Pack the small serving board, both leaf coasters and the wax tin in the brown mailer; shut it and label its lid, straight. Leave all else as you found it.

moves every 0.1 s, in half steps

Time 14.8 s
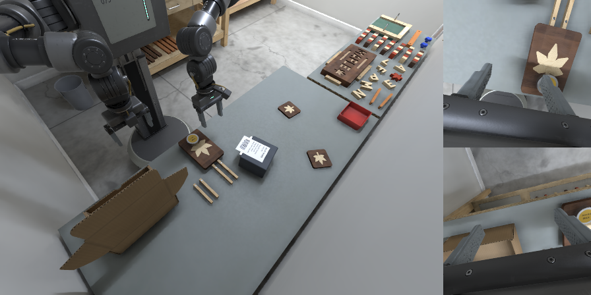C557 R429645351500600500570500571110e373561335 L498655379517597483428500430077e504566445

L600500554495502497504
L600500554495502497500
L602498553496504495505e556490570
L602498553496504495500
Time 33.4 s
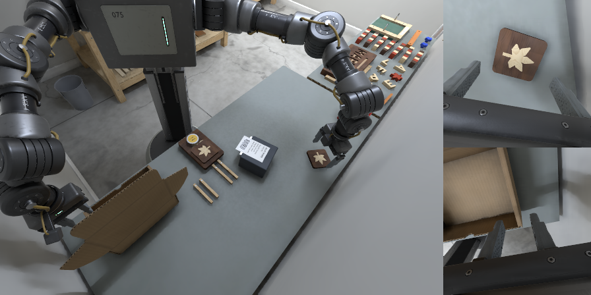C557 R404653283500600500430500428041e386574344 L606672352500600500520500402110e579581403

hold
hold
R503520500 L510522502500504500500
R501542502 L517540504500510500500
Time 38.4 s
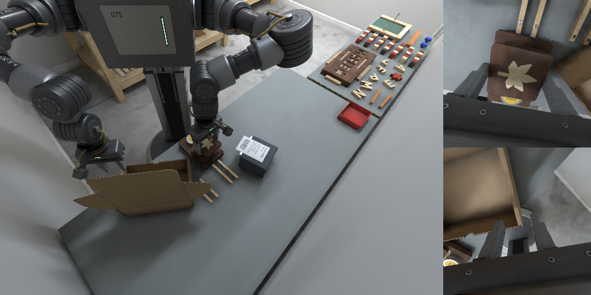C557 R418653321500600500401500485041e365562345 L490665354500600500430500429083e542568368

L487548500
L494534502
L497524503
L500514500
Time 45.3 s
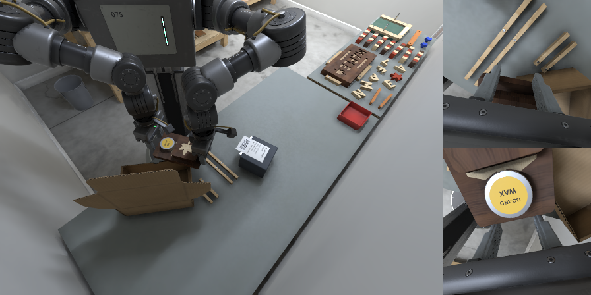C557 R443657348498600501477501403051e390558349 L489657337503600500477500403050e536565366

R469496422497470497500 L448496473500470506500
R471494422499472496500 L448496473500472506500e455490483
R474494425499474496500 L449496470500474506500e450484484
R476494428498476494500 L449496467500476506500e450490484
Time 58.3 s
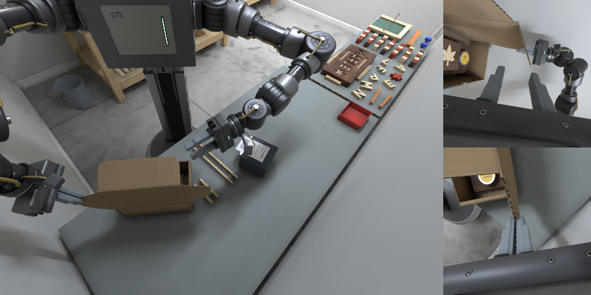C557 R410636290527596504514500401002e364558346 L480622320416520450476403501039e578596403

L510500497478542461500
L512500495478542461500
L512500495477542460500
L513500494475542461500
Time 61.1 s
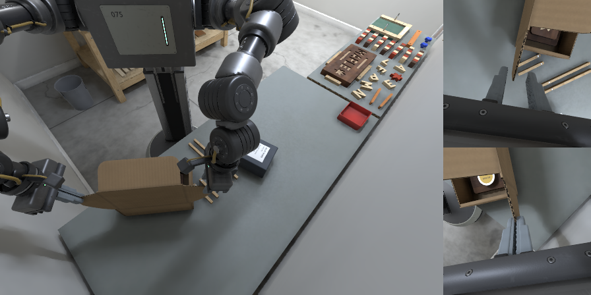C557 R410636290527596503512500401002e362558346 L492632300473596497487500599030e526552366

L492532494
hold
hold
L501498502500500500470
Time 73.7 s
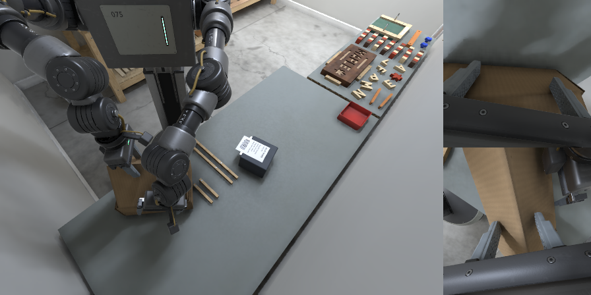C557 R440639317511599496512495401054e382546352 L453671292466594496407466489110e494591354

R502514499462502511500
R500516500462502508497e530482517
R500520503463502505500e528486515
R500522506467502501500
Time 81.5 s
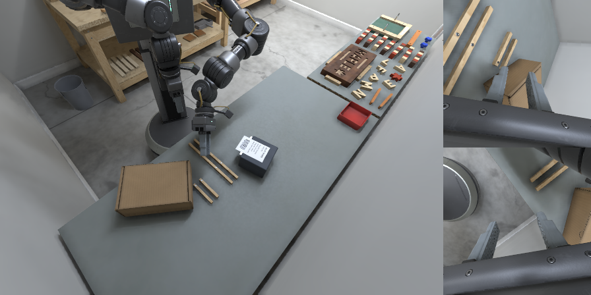C557 R462644385505599487536486408060e402548398 L490655338505559419473423442030e532605440

L531504516478466505500
L535500520478464505500
L535500526478466505500
L536498530477466504500
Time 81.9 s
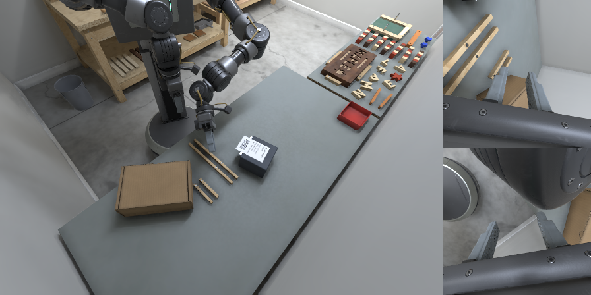C557 R462644385505599487536486408060e402548398 L497655342523547415490414450030e535611443

L537498534477466504500
L536498540478466505500
L536500546477464506500
L535504551477464506500
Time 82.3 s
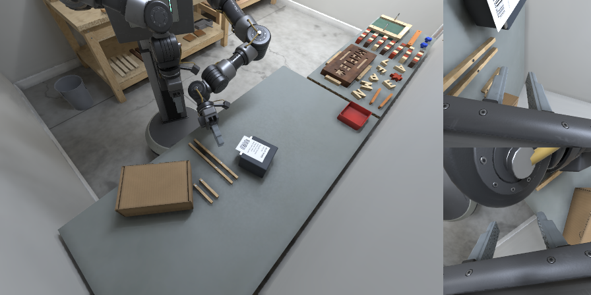C557 R462644385505599487536486408060e402548398 L505655350543535416505407464030e537614445

L536506556477464504500
L537510560477466504500
L535514560480466504500
L539528546483470504500
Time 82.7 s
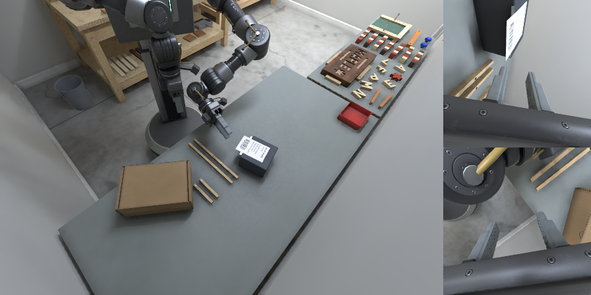C557 R462644385505599487536486408060e402548398 L513657362561524425515403482030e537613445

L539540530487478503500
L526530515491488502500
hold
hold
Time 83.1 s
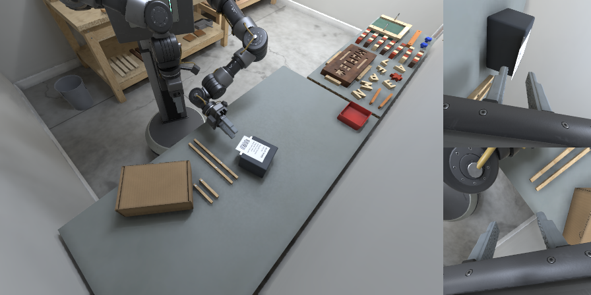C557 R462645385505599487536486408060e402548398 L518663366568520430518402490030e536615445

hold
hold
L515504487
L528506474
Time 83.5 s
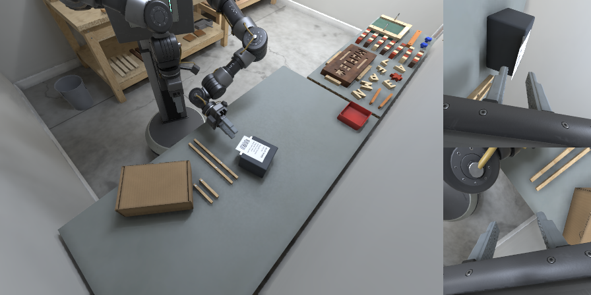C557 R462644385505599487536486408060e402548398 L519663365568520430518402490030e536615445

L532506470
L528504474500498500500
L522504479
L516502484
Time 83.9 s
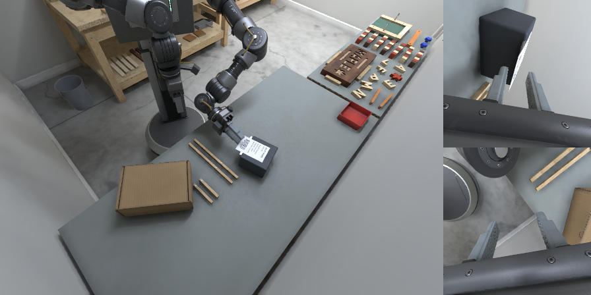C557 R462644385505599487536486408060e402548398 L524664360569520430518402490030e536615445

L509502492
hold
L500500500
L500498500500502500470
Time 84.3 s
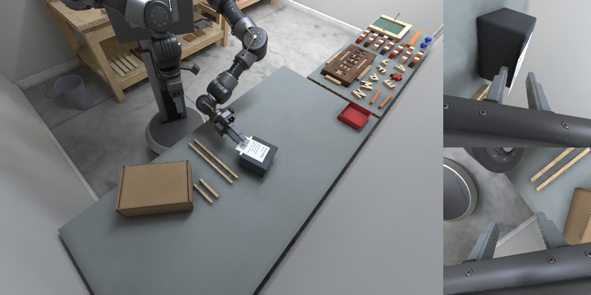C557 R462644385505599487536486408060e402548398 L526665359569520430518402490030e536615445

hold
hold
hold
hold
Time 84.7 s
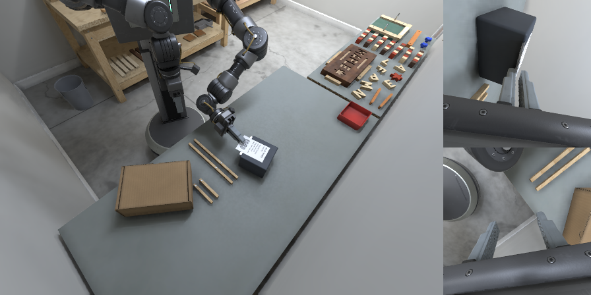C557 R462644385505599487536486408060e402548398 L526665359568520430518402490001e536615445

hold
L498502501
L492500506
L486494512
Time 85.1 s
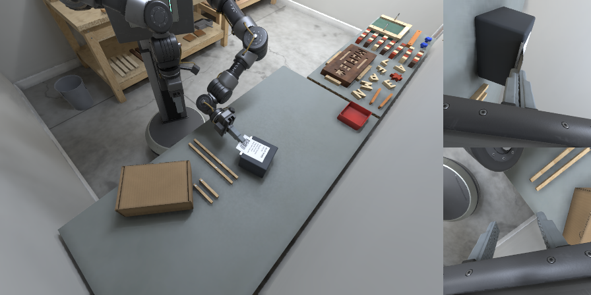C557 R462644385505599487536486408060e402548398 L526664359569520430518402490000e536615445

L481478518
L481456518500498500500
L486442514
L491438511
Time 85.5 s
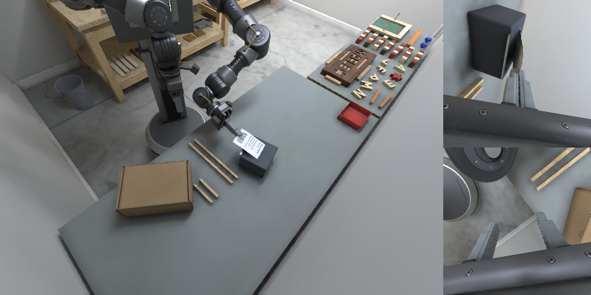C557 R461644386505599487536486408060e402548398 L523658362569520430518402490000e539613446

L491434511
L491436511
L494458508
hold
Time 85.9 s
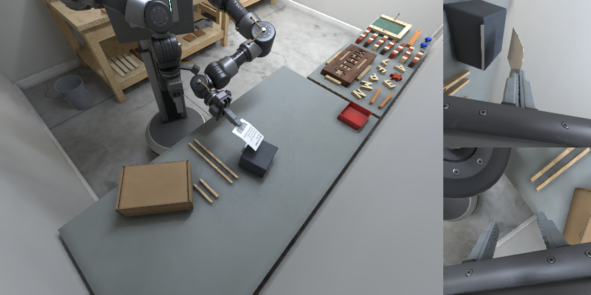C557 R462644385505599487536486408060e402548398 L521646364569520430518402489000e542611448

hold
hold
hold
B503500499
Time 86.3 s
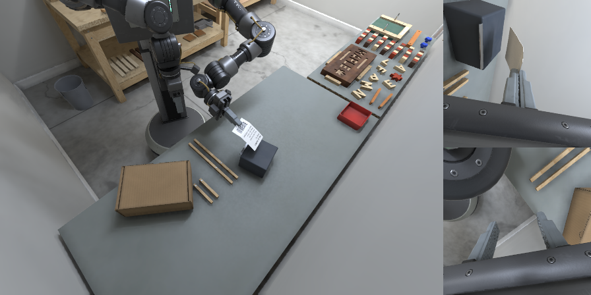C557 R462645385505599487536486408060e402548398 L521645364569520430518402490000e542611448

B512500495
B525500490
B536500487
B547499484
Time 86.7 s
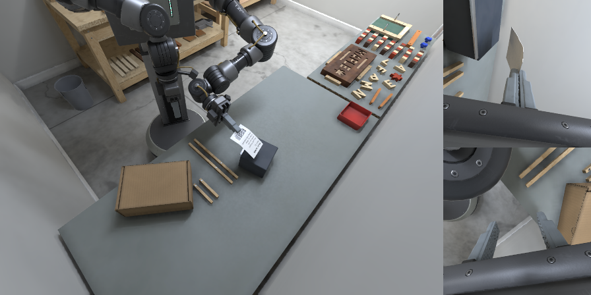C557 R461644378505599486534485407060e402548389 L519644355567520428518402490000e543611434

B554499480
L497500497 B559499478
R497500500 B559499477
B558499476
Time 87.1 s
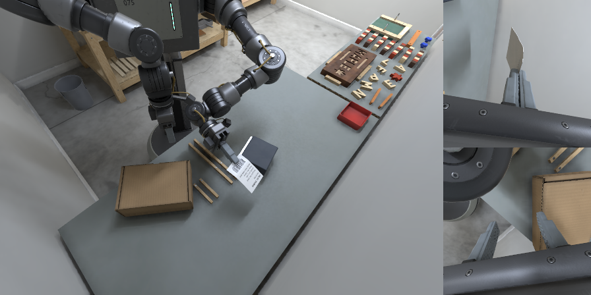C557 R459644348504599487527486405060e401548366 L515645321561520424517402488000e545611402

B553499478
B546499481
R501496504 L502496506 B537500485
L501496507 B525500490
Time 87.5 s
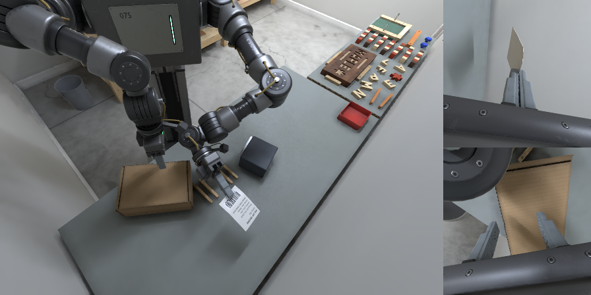C557 R456645325503599487521486403060e399548348 L511645295557520420516402487000e545611375

B512500494
hold
hold
hold
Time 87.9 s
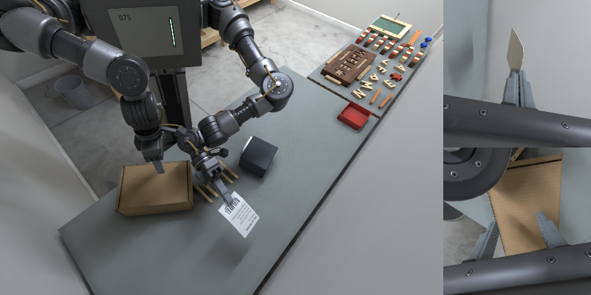C557 R456644323503599486521486403060e399548345 L510645293556520420516402487000e545611371

hold
hold
hold
hold
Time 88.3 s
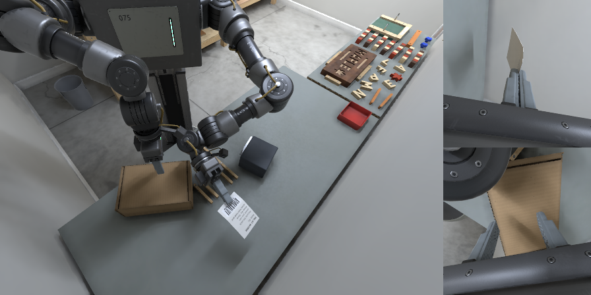C557 R455645323503599486520486403060e399548346 L510645292556520420516402487000e545611371

R467502489506502495492 L480498483500516500500
R433508470512506493483 L462498461500532500500
R413510458515506490500 L452498449500538500500
R413510458515506487477 L449500449500540500500
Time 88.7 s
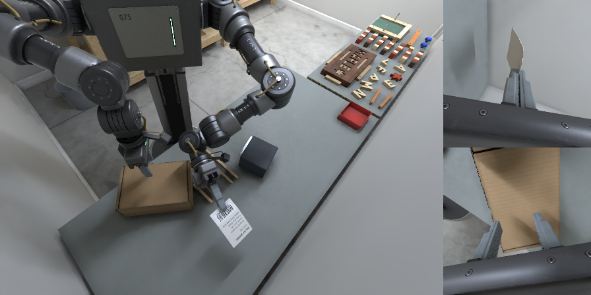C557 R447645320506599491518491402051e386550342 L505645287544520413514402485000e544605369

R417508463514506488500 L451498457500540500500
R425508466514506491500 L454496463500540500500
R452504480509504495500 L453498469501540502500
L451500473501540502500
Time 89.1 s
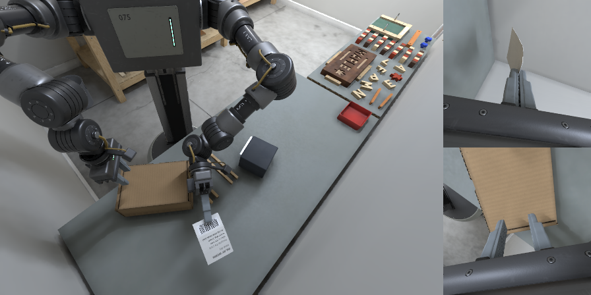C557 R430647312514599501513499401035e370553339 L493644278515520403509402482000e540591366

R499500498 L449500477502540499500e492474494
R503500500500500500500 L452500483502540499500e507502505
L454498489500540500500e519520507
L452498493498542501500e523528512
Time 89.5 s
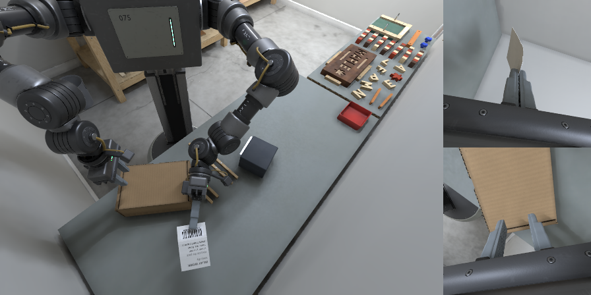C557 R430647312514599502513500401035e369554339 L483644274488520403503402479000e540590366

L452498499498542501500e527538514
L453500506500542500500e530540517
R500498500 L458498509500540500500e523528515
L460498515500540500500e513512510
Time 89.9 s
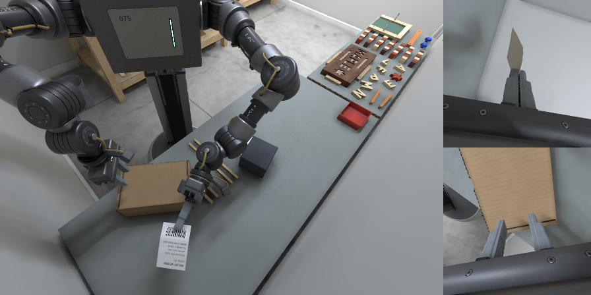C557 R430647311514599502513500401035e369554339 L474644274461520410497402479000e545596369

L461498519500540500500
L464500522500540500500
L468500527501540502500
L472498532501540502500
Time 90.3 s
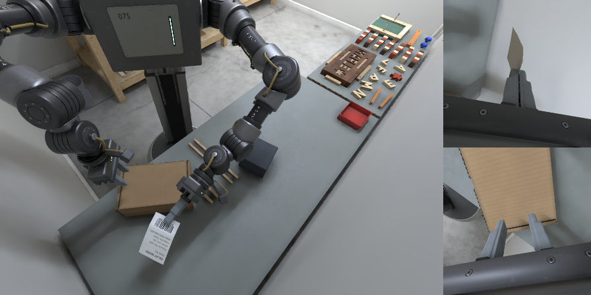C557 R429647311514599502513500401035e369553339 L466644279437520425491402481000e546596369

L476498536500540500500e511508507
L479498541500540500500e511512507
L485498544500540500500
L487498547500540500500
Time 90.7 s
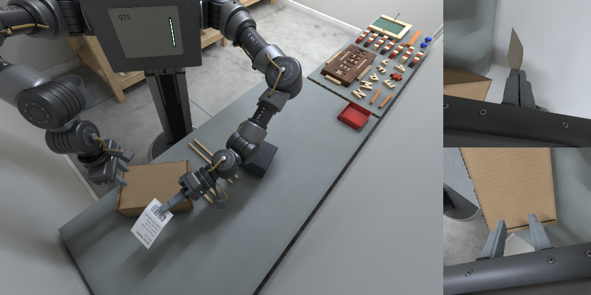C557 R430647312514599502513500401035e369554339 L462644287419520446486402484000e548597370

L491500549500540500500
L497500552500540500500
L502500553500540500500
L506500557500540500500
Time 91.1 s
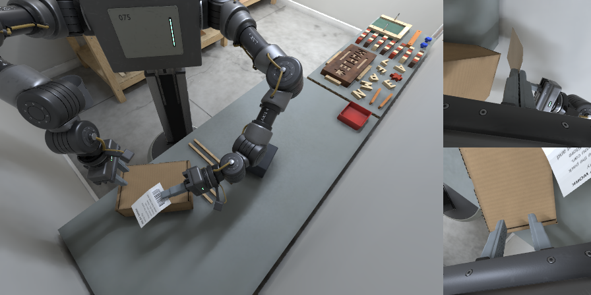C557 R429647311514599502513500401035e369554339 L461644297407520471482402489000e549598371

L512498558500540500500
L516498557500540500500
L517500554501540502500
L511504551501538502500
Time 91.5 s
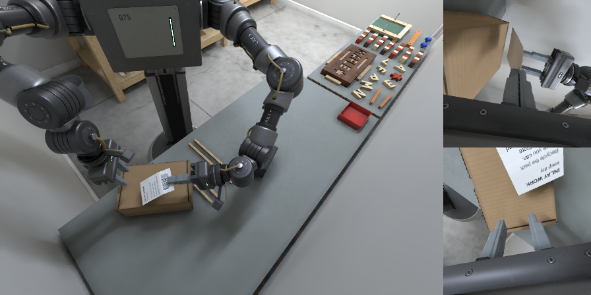C557 R430647312514599502513500401035e369554339 L464644308402520494480402493000e549599371

L499508543500530500500
L484512531500520500500
L463518515500510500500
L452522501500504500500
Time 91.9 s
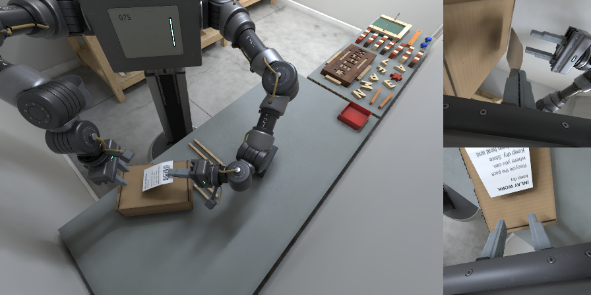C557 R430647312514599502513500401035e369554339 L461646316403520513479402497000e546601369

L465516496
L485506497
hold
hold
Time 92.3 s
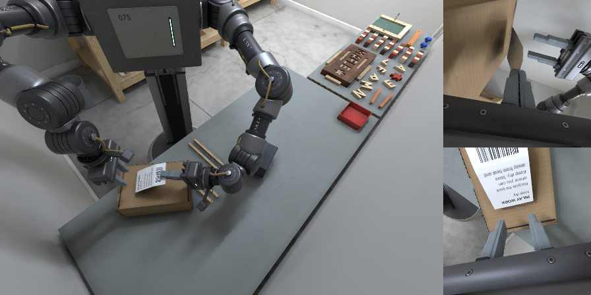C557 R429647311514599502513500401035e369554339 L457648315403520514479402497000e542603368

hold
R507510502 L500514494
R514522501 L501528492500502500500
R520528502 L503534495
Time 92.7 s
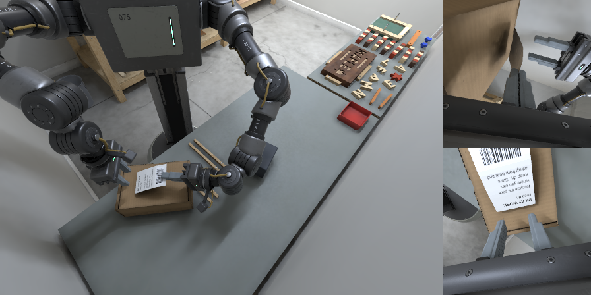C557 R431649312514599501513500401035e371555339 L457651314403520514479402497000e541606368

R521528503 L507528496
R519526505 L508526501
R519526505 L507524502
R518526503500502500500 L504518502
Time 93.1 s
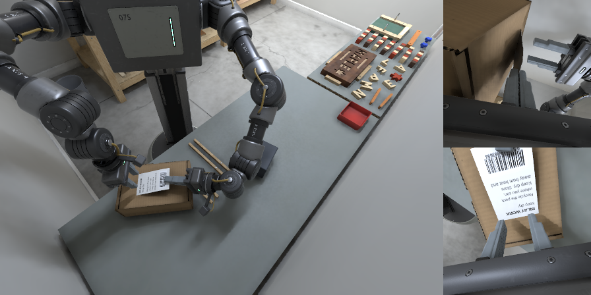C557 R435654312514599502513500401035e375559337 L458656314403520514479402497000e539610368

R518526503 L502510499
R513522503
R506518500 L501502502
R503514500
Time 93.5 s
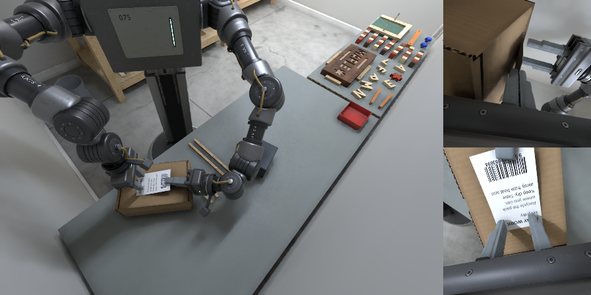C557 R438660313514599502512500401035e378563336 L459658314403520514479402497000e539611368

R501514502
R501514502
R501512502 L500500500500500500510
R503508500 L500498500500500500508
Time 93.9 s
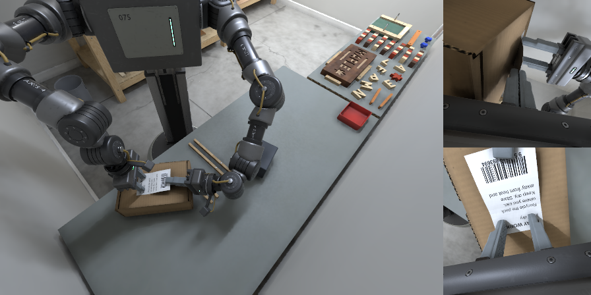C557 R438662313514599502512500401035e378564336 L459658314403520514479402497000e539611368

L500496500
R500504500
L504498499
L516500497
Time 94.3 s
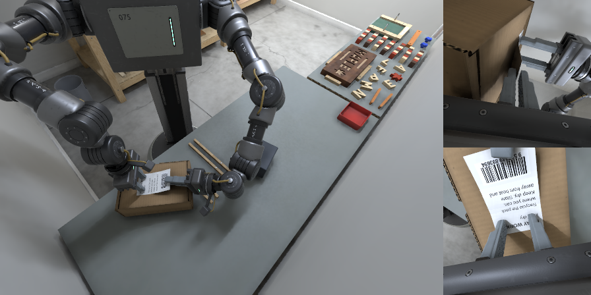C557 R438663313514599501512500401035e378565336 L459658314403520514479402497007e539611368

L532498494
L542500494
L547500494
L557500494501500492500
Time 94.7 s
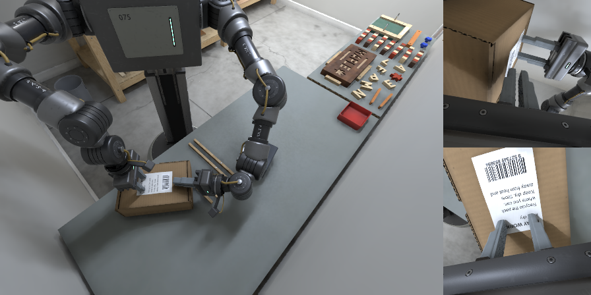C557 R438663313514599501512500401035e378565336 L467657313403520514479402497007e542612370

L569500495503500482500
L574502495504500476500
L568510497504500473500
L544528497503500469500
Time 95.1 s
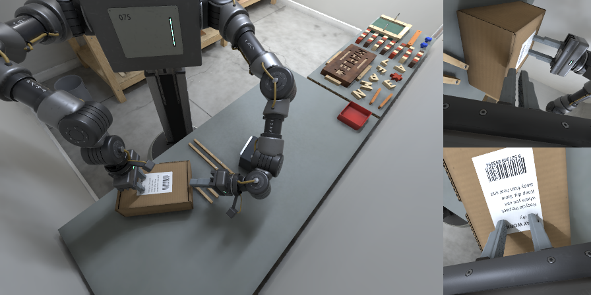C557 R438663313514599501512500401035e378565336 L481658312407534515465406495007e546604370

L517544499503500469500
L494542500503500479500
L485528497501500489500
hold
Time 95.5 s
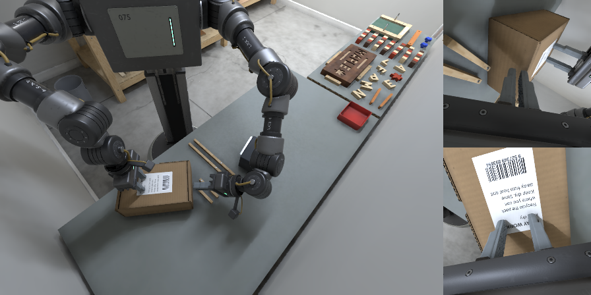C557 R438663313514599501512500401035e378565336 L482666312413548515451413494007e543600368

L496504498
hold
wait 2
R507504502
R520504502
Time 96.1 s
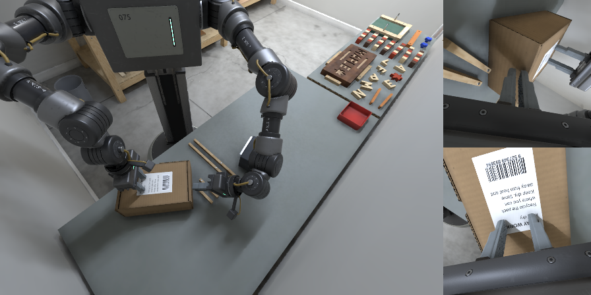C557 R438663313514599501512500401035e379565336 L481666312414548515450413494007e543600368

R532504504
R535502504
R535500504
R532502504
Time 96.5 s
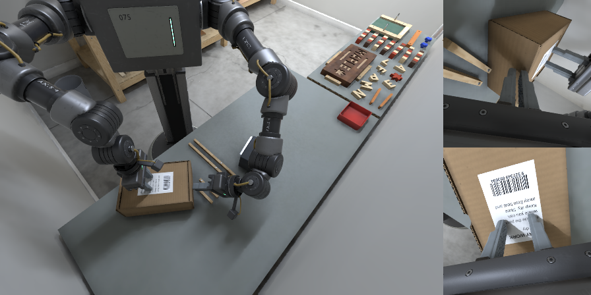C557 R445663313514599501512500401035e384565336 L481666312414548515451413494007e543600368

R532502504
R534500506
R535502504
R535502504
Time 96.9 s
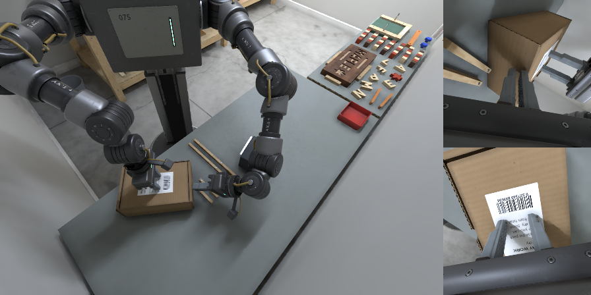C557 R450663314514599501512500401035e390566337 L481666312414548515451413494007e543600368

R534500506
R534500506
R532500504
R531500503
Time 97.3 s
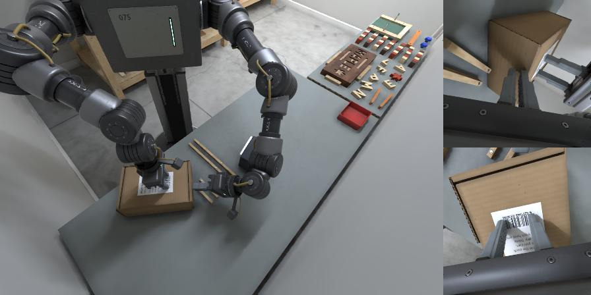C557 R458663315514599501512500401035e396567338 L481666312414548515451413494007e543600368

R532502504
R532500504
R525502505
hold
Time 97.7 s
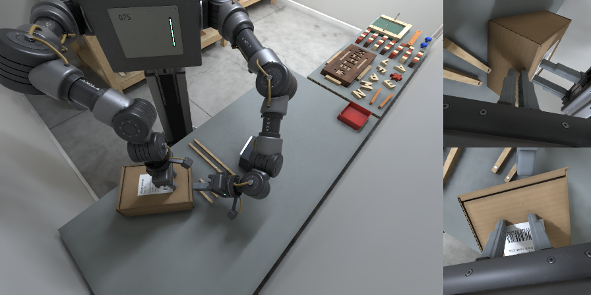C557 R464663316514599501512500401035e402569340 L481666312414548515451413494007e543600368

R503502500
hold
hold
R489460499 L519486497502500499519
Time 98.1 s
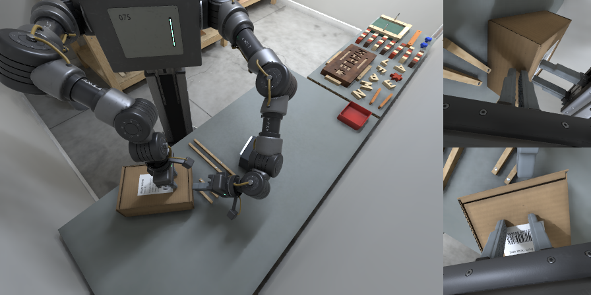C557 R464663316514599501512500401035e402569340 L481666312414548515451413494007e543600368

R473422499501498502516 L536472496502500499537
R446410501500498506500 L541452497500500500500
R422428510499500508531 L530442501500500500540
R409438513499500511500 L520432499500500500530
